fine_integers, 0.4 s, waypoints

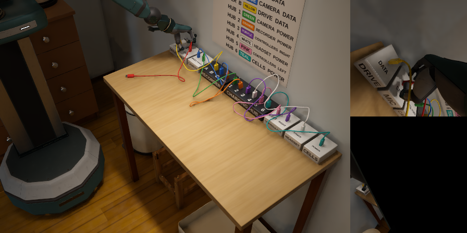R 370 720 51, 41 14 -90, -5 99 13, 11, tips 17 29 106, 17 66 108, 6 44 70. Base. Camera 1484 -60 897, -62 38 -68, 56 83 -5
37000,72010,5138,-339,27067,1864,1109,1682,2865,10604,1740,6579,10753,624,4368,7048,0,0,0

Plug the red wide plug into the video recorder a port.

36283,72086,9652,-435,27065,1881,1676,1717,2425,10659,1698,7007,10749,625,4373,7462,6,0,-3
